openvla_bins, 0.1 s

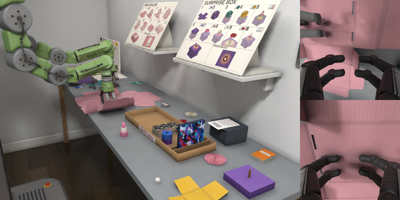R -246 32 1532, 0 94 33, -48 -29 83, 41, tips 18 -29 130, 18 28 129, -18 28 130, -18 -30 130. L -243 -86 1675, 10 99 13, -46 -7 89, 29, tips 19 26 127, 18 -19 127, -18 -19 127, -18 18 126. Base. Camera 533, 1 -94 -33

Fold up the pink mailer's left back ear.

128 128 128 128 128 128 95 128 128 128 128 128 128 128 129 129 128 128 128 133 132 120 131 128 129 86 128 128 128 128 128 128 128 128 128 128 130 128 128 128 128
